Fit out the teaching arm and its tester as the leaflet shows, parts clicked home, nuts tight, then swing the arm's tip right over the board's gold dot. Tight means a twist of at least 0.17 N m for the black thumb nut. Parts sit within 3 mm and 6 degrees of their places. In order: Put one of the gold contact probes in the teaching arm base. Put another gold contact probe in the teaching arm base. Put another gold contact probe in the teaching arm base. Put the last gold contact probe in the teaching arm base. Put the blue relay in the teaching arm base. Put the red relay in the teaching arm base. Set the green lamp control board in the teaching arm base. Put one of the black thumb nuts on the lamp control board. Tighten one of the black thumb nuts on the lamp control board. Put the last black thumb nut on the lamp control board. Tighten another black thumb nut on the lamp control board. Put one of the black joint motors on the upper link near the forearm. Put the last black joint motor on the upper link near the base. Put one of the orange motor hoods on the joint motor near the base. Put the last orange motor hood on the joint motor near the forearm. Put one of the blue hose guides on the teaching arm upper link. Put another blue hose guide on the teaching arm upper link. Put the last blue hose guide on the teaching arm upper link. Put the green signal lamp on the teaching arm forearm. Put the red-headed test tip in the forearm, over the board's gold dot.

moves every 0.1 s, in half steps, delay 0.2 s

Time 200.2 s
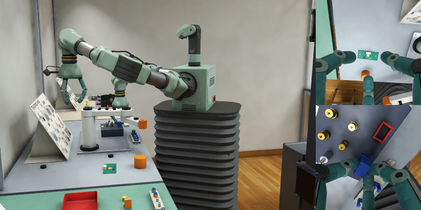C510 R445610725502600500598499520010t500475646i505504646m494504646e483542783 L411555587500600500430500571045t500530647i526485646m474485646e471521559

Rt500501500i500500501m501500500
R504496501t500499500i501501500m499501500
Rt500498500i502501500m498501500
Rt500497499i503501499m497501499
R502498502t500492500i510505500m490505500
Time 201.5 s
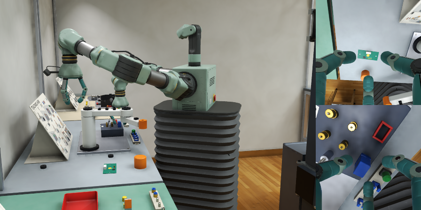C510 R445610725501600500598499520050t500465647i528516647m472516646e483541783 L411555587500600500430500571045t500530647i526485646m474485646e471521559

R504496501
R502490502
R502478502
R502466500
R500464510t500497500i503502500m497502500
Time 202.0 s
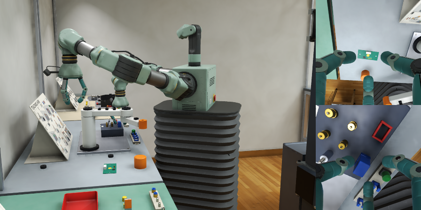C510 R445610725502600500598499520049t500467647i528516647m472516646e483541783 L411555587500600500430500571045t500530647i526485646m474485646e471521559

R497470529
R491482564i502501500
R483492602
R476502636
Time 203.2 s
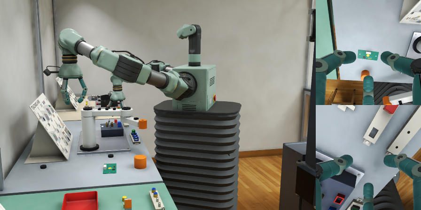C510 R435609774501600499598499519055t500464647i531518647m469518646e499539800 L411555587500600500430500571045t500530647i526485646m474485646e471521559

R486538596
R492530558
R497518529
hold
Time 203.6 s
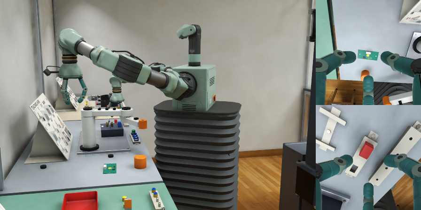C510 R432615794501600499598500518055t500464647i531518647m469518646e501543803 L411555587500600500430500571045t500530647i526485646m474485646e471521559

hold
hold
hold
R504512499t500501500i498499500m501499500
R504524499t500506499i493496498m507496498
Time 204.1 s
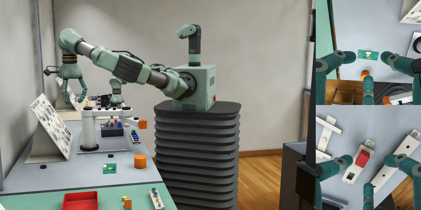C510 R431617796500600499598500518055t500464647i531518647m469518646e501545803 L411555587500600500430500571045t500530647i526485646m474485646e471521559

R504534499t500502500i498499500m502499500
R504536499t500506498i492496498m507496498
R504526499t500500501i501501501m499500501
Rt500499501
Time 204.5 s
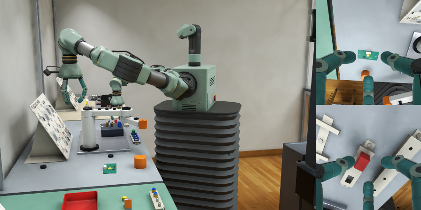C510 R431621796500600499598500518047t500468646i527516646m473516646e501546802 L411555587500600500430500571045t500530647i526485646m474485646e471521559

R502504500t500498501
Rt500504500i497498500m503499500
Rt500505500m504498500
Rt500505500i496497500
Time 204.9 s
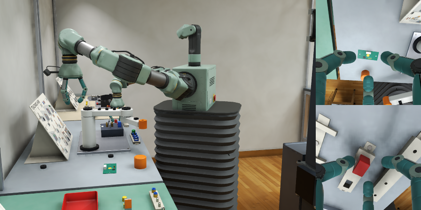C510 R431624796500600500598500518047t500468647i527516647m473516646e500548802 L411555587500600500430500571045t500530647i526485646m474485646e471521559

Rt500505500i496498500m504498500
Rt500500499i496498500m504498500
Rt500499500i496498500m504498500
R504498501i496498500m504498500
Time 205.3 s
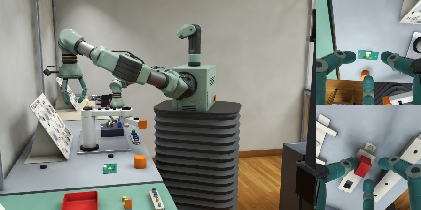C510 R431624796500600500598500518036t500474647i522513646m477513646e500549802 L411555587500600500430500571045t500530647i526485646m474485646e471521559

Ri496498500m504498500
Ri496497500m504498500
Ri496497500m504497500
Ri496497500m504497500
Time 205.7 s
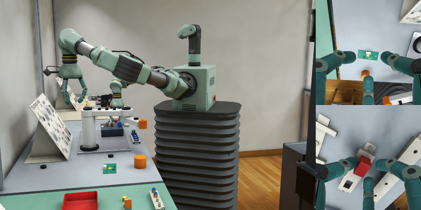C510 R431624796500600500598500518031t500472647i518511646m482511646e500549802 L411555587500600500430500571045t500530647i526485646m474485646e471521559

Ri496498500m504497500
Ri496498500m504498500
Ri496498500m504498500
Ri496497500m504498500
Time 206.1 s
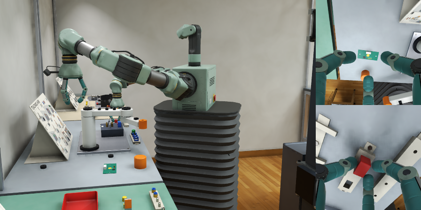C510 R431624796500600500598500518023t500472647i513507647m486508647e500549802 L411555587500600500430500571045t500530647i526485646m474485646e471521559

Ri495497500m504497500
Ri495497500m504497500
Ri495497500m504497500
Rm505498500
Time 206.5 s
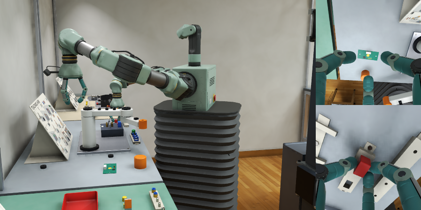C510 R431624796500600500598500518016t500472647i508505647m491505647e500549802 L411555587500600500430500571045t500530647i526485646m474485646e471521559

Rt500504499i496498498m504498498
Rt500509497i490494493m509495494
Rt500514495i484491488m515492489
Rt500514495i483491488m516492489
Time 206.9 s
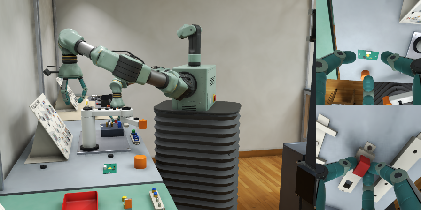C510 R431624796500600500598500518012t500472647i506503648m493503647e500549802 L411555587500600500430500571045t500530647i526485646m474485646e471521559

Rt500515494m516492489
Rt500514495
Ri484491489
hold
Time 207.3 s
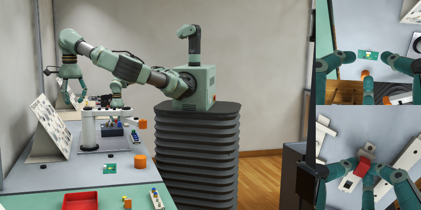C510 R431624796500600500598500518010t500474646i505503646m494503646e500549802 L411555587500600500430500571045t500530647i526485646m474485646e471521559

hold
R504490501
R504484501
R504472501
R504464497
R507454481
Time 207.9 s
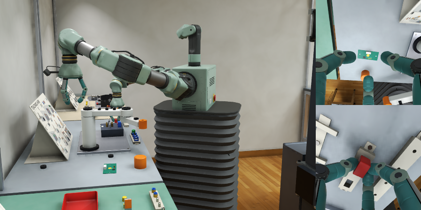C510 R431623796500600500598500518010t500474646i505503646m494503646e500548802 L411555587500600500430500571045t500530647i526485646m474485646e471521559

R511448458500500498500
R517444420499500494500
R523444386496500490500
R529450359496500489500
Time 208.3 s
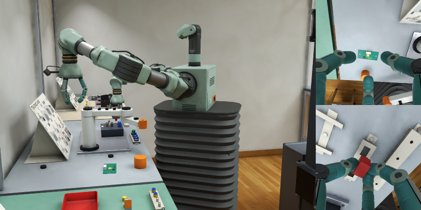C510 R432616792500600500598500518010t500474646i505503646m494503646e501545803 L411555587500600500430500571045t500530647i526485646m474485646e471521559

R531456349496500489500
R534464342496500487500
R534468342496500487500e451498451
R533476348494500487500e448500446
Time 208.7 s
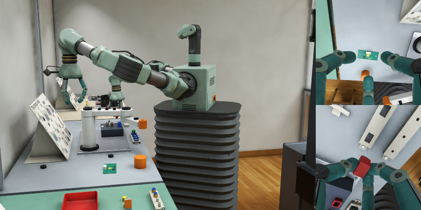C510 R436609771506600498598495518010t500474646i505503646m494503646e498539800 L411555587500600500430500571045t500530647i526485646m474485646e471521559

R531482359494500489500e448506444
R526492388
R521498419497500494500
R513502455
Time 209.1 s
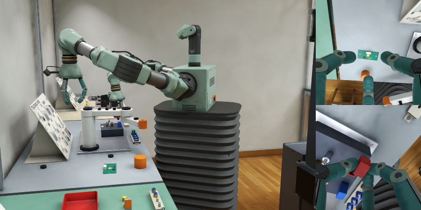C510 R440605747512599496598489518010t500474646i505503646m494503646e491538792 L411555587500600500430500571045t500530647i526485646m474485646e471521559

hold
hold
R504498499
hold
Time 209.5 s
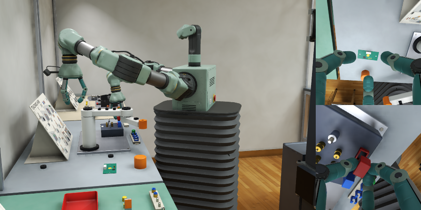C510 R442606739514599495597487518010t500474646i505503646m494503646e487539788 L411555587500600500430500571045t500530647i526485646m474485646e471521559

hold
R500502502499498496500
R498506502501496494500
R498508502501496494500
R500508502
R502506500
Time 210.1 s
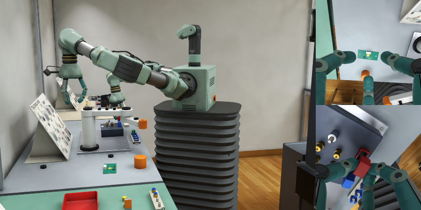C510 R442606739516599495597485519010t500474646i505503646m494503646e487539788 L411555587500600500430500571045t500530647i526485646m474485646e471521559

hold
R502502502
R501500504
R497500507
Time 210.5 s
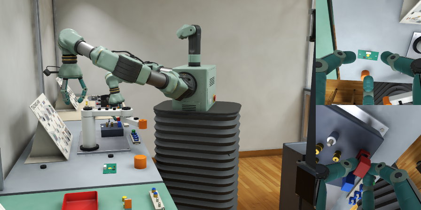C510 R442608739518598495597484520010t500474646i505503646m494503646e486540787 L411555587500600500430500571045t500530647i526485646m474485646e471521559

hold
R499500504500500502500
R502500502503500506500
R506502501504500513500
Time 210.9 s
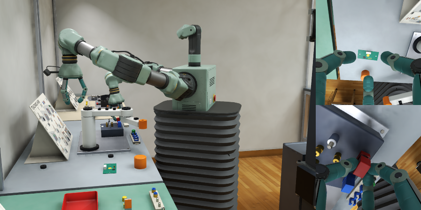C510 R441608740517598495597484520010t500474646i505503646m494503646e486540787 L411555587500600500430500571045t500530647i526485646m474485646e471521559

R510504500507500517500
R512506498508500521500
R512506498508500521500
R510508498
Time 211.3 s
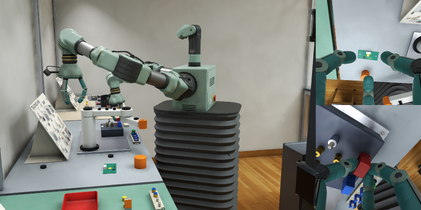C510 R441608740513599497597488520009t500474646i505503646m494503646e487540788 L411555587500600500430500571045t500530647i526485646m474485646e471521559

R508508499
hold
hold
R504506501
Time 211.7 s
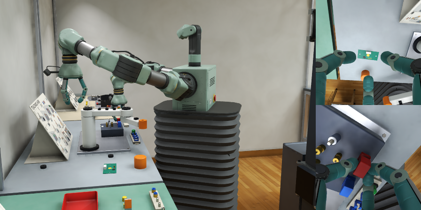C510 R442609739503600501598497520009t500474646i505503646m494503646e488540790 L411555587500600500430500571045t500530647i526485646m474485646e471521559

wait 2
R504510501
R504516501
R504520501
R504522501
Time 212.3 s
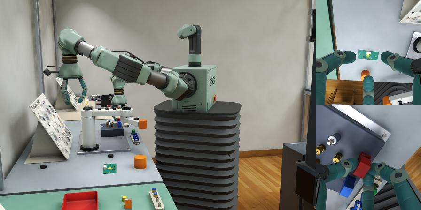C510 R442609739503600501598497520009t500474646i505503646m494503646e488540790 L411555587500600500430500571045t500530647i526485646m474485646e471521559

hold
hold
hold
hold
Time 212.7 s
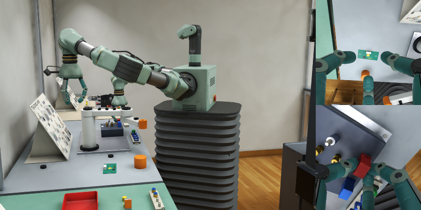C510 R442611739503600501598497520009t500475646i505503646m494503646e488542790 L411555587500600500430500571045t500530647i526485646m474485646e471521559

R504500501
R504492501
R504490501
hold
R504492501500500500500
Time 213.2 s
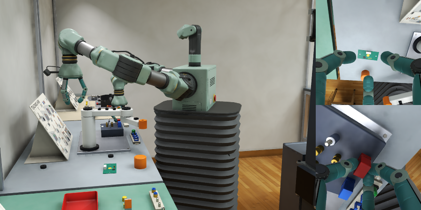C510 R442611739503600501598497520009t500474646i505503646m494503646e488541790 L411555587500600500430500571045t500530647i526485646m474485646e471521559

hold
hold
hold
Rt500510496i487493492m512493492 L513510504500506500500t500496500i497502500m503502500
R502494502t500503499i496497498m504498498 L526528508500514500500t500496499i495503499m505503499
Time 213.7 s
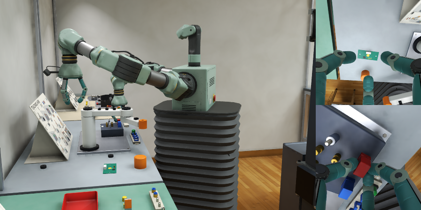C510 R442610739503600501598497520010t500474646i505503646m494503646e488541790 L411555587500600500430500571045t500530647i526485646m474485646e471521559

Rt500499500i501500500m499500500 L545562515500528500500t500487495i484509493m516509493
R502496502t500498500i502501500m498501500 L562594520500540500500t500497499i497502499m503502499
Rt500497499i503501499m498501499 L575622524500548500500t500490497i489506496m511506496
Rt500496499i503502499m497502499 L582638527500554500500t500506503i506497504m494497504
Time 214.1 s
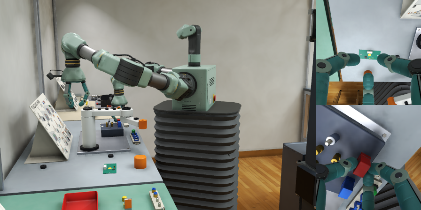C510 R443610739503600501598497520013t500472647i506504647m493504647e488541790 L414560588500600500436500577024t500522644i517490643m483490643e473524557

R502494502t500489500i519511499m483510500 L584646528500554500500t500505502i506496503m494496503
R502486502i521512500m481511501 L582652527500554500500
R502474502t500495501 L579656525502552500500t500502501
R505462503t500501500i508504500 L573656524502548500500
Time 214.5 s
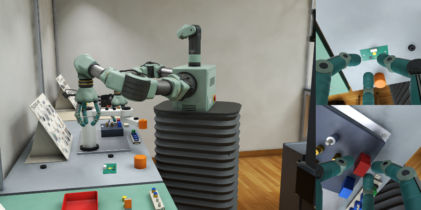C510 R442610739503600501598497520033t500464646i516510646m484509646e488541790 L426582592500600499461501592032t500525646i520488646m480488646e479537550

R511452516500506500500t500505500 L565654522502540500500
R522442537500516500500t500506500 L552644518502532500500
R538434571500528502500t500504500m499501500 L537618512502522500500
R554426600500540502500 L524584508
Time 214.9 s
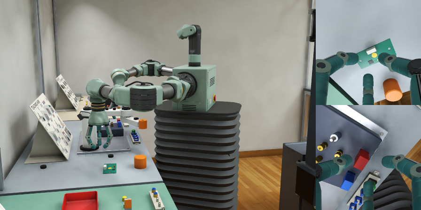C510 R443604740503600501598497519050t500464647i528516646m473516647e489538790 L437607595500600499485501599036t500526647i522487646m478487646e486546546

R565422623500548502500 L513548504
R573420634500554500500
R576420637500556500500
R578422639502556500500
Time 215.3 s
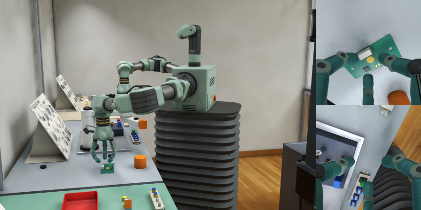C510 R451593755502600500600498498049t500467647i528516646m472516647e500532800 L440621596500600500492500600036t500526647i522487646m478487646e487548545

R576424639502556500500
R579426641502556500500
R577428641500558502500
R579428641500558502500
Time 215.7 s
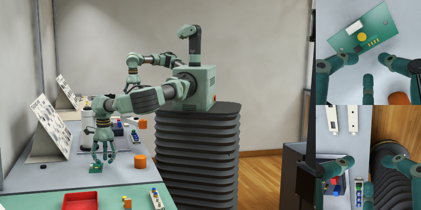C510 R462581777502600500595498468049t500467647i528516646m472516647e519527812 L440622596500600500492500600036t500526647i522487646m478487646e487549545

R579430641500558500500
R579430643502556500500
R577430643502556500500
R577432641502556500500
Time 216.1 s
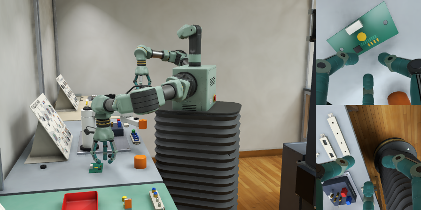C510 R474570799501600499580499440049t500467647i528516646m472516647e539524818 L441622596500600500492500600036t500526647i522487646m478487646e487549545

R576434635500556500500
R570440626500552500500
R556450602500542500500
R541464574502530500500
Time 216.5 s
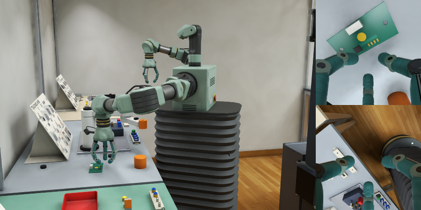C510 R486560821500600499558499419049t500467647i528516646m472516647e552523820 L440622596500600500492500600036t500526647i522487646m478487646e487549545

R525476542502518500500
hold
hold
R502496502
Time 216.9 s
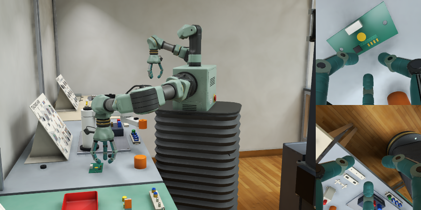C510 R492555833500600499544499410049t500467647i528516646m472516647e557521819 L440622597500600500492500600036t500526647i522487646m478487646e487549545

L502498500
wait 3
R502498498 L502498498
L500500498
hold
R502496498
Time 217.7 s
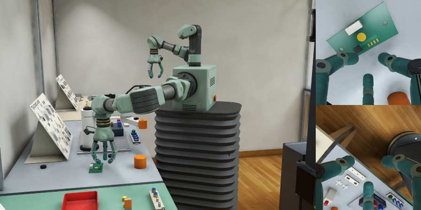C510 R492554833500600499543499410049t500467647i528516646m472516647e557520819 L440622597500600500492500600036t500526647i522487646m478487646e487549545

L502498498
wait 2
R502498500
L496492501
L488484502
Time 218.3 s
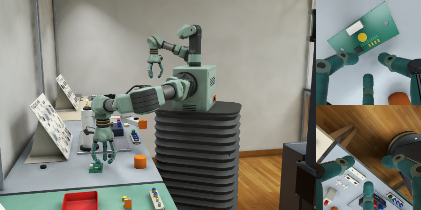C510 R492554833500600499543499410049t500467647i528516646m472516647e557520819 L440622596500600500492500600036t500526647i522487646m478487646e487549545

L465480506500498500500
L435486513500496500500
L419496516
L427510514500496502500
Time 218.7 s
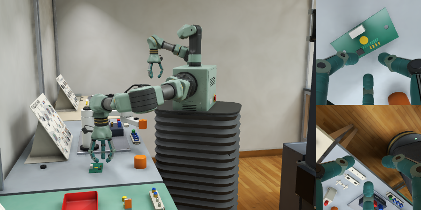C510 R492554833500600499543499410049t500467647i528516646m472516647e556520819 L437620597500600500492500600036t500526647i522487646m478487646e486548546

L449512511
L472510505
hold
hold
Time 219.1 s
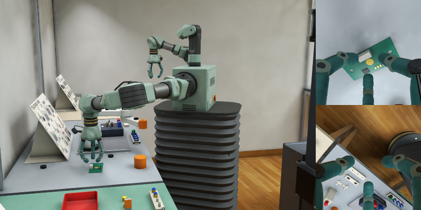C510 R492555833500600499543499410049t500467647i528516646m472516647e556520819 L426622599500600500490500599036t500526647i522487646m478487646e477546551

L502498500500500500500
hold
hold
L502508500t500498500i499501500m501501500
L504518497t500495498i495503498m505503498
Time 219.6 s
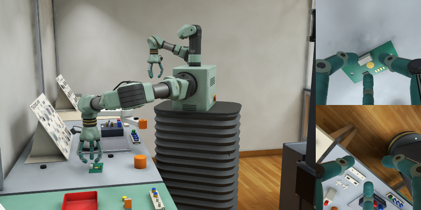C510 R492554833500600499543499410049t500467647i528516646m472516647e557520819 L425622599500600500489500599036t500526647i522487646m478487646e475545552

L504528497t500499500i499501500m501501500
L502530498t500496499i496503499m504503499
L502522500t500500501i500500501m500500501
L502512500t500498499i498501499m502501499
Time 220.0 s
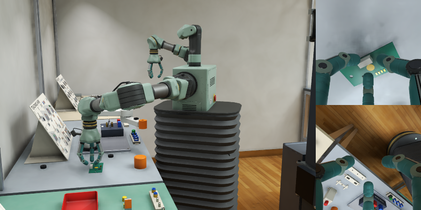C510 R492554833500600499543499410049t500467647i528516646m472516647e557520819 L426625599500600500490500599030t500523646i520488646m480488646e475546552

Lt500501501i501499501m499499501
Lt500497501i498501501m502501501
Lt500497501
Lt500495500i496502500m504502500
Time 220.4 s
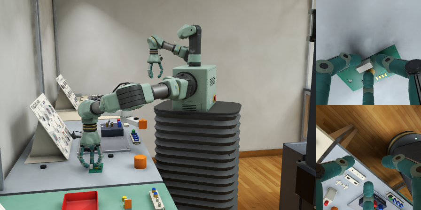C510 R492554833500600499543499410049t500467647i528516646m472516647e557520819 L426628599500600500490500599028t500522646i519489646m481489646e474547552

Lt500494500i496503500m504503500
Lt500495500i496503500m504503500
Lt500495500i496502500m504502500
Lt500495500i495502500m505502500
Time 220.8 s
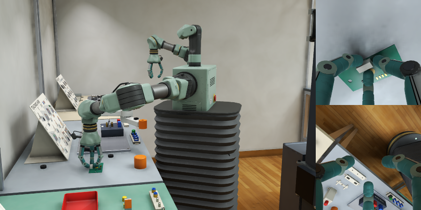C510 R492554833500600499543499410049t500467647i528516646m472516647e557520819 L426628599500600500490500599018t500516647i515491647m485491647e474547552

Lt500495500i495502500m505502500
Lt500499499i499501499m501501499
Lt500496497i495503496m505503496
Lt500493496i491505494m509505494
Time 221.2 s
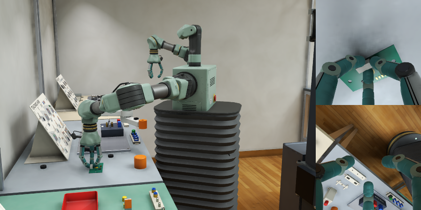C510 R492554833500600499543499410049t500467647i528516646m472516647e557520819 L426627599500600500490500599010t500511648i512493648m488493648e474547552

hold
Lt500494497i492504496m508504496
hold
hold
L502492500
